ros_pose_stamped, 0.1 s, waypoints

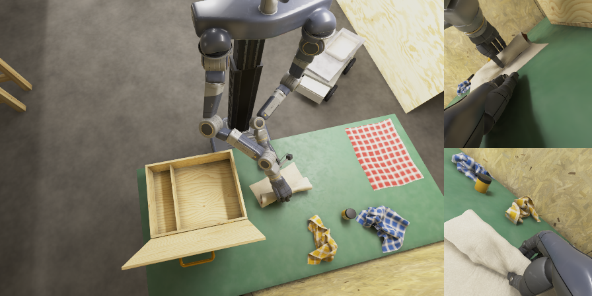R 601 8 876, 16 15 -98, 94 27 19, 13, tips 17 32 123, 21 62 126, 4 59 125, -12 56 122, -28 59 109. L 405 -20 806, 32 8 -94, -94 -12 -33, 30, tips 55 -103 75, 27 -143 97, 5 -154 102, -18 -145 97, -40 -123 85. Base. Camera 774 -347 2060, -38 9 -92, 23 97 0
right_pose: {position: {x: 0.6006, y: 0.0076, z: 0.8757}, orientation: {x: 0.595, y: 0.796, z: 0.108, w: 0.019}}
right_gripper: {position: 0.0130}
right_thumb: {thumb_x: 0.0169, thumb_y: 0.0323, thumb_z: 0.1229}
right_index: {index_x: 0.0209, index_y: 0.0618, index_z: 0.1257}
right_middle: {middle_x: 0.0041, middle_y: 0.0588, middle_z: 0.1246}
right_ring: {ring_x: -0.0125, ring_y: 0.0561, ring_z: 0.1220}
right_little: {little_x: -0.0280, little_y: 0.0591, little_z: 0.1094}
left_pose: {position: {x: 0.4055, y: -0.0198, z: 0.8059}, orientation: {x: -0.742, y: 0.649, z: -0.099, w: 0.137}}
left_gripper: {position: 0.0300}
left_thumb: {thumb_x: 0.0553, thumb_y: -0.1034, thumb_z: 0.0747}
left_index: {index_x: 0.0274, index_y: -0.1432, index_z: 0.0971}
left_middle: {middle_x: 0.0048, middle_y: -0.1536, middle_z: 0.1018}
left_ring: {ring_x: -0.0178, ring_y: -0.1446, ring_z: 0.0971}
left_little: {little_x: -0.0399, little_y: -0.1227, little_z: 0.0853}
base: {forward: 0.0000, left: 0.0000, turn_left: 0.000}

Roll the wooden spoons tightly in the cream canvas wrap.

right_pose: {position: {x: 0.5999, y: 0.0069, z: 0.8797}, orientation: {x: 0.596, y: 0.792, z: 0.128, w: 0.034}}
right_gripper: {position: 0.0000}
right_thumb: {thumb_x: 0.0170, thumb_y: 0.0490, thumb_z: 0.1180}
right_index: {index_x: 0.0209, index_y: 0.0519, index_z: 0.1218}
right_middle: {middle_x: 0.0043, middle_y: 0.0543, middle_z: 0.1226}
right_ring: {ring_x: -0.0125, ring_y: 0.0554, ring_z: 0.1219}
right_little: {little_x: -0.0270, little_y: 0.0574, little_z: 0.1087}
left_pose: {position: {x: 0.4034, y: -0.0205, z: 0.8024}, orientation: {x: -0.743, y: 0.650, z: -0.092, w: 0.129}}
left_gripper: {position: 0.0158}
left_thumb: {thumb_x: 0.0554, thumb_y: -0.1034, thumb_z: 0.0747}
left_index: {index_x: 0.0276, index_y: -0.1419, index_z: 0.0986}
left_middle: {middle_x: 0.0043, middle_y: -0.1456, middle_z: 0.1106}
left_ring: {ring_x: -0.0179, ring_y: -0.1441, ring_z: 0.0982}
left_little: {little_x: -0.0402, little_y: -0.1223, little_z: 0.0854}
base: {forward: -0.0004, left: 0.0000, turn_left: -0.001}
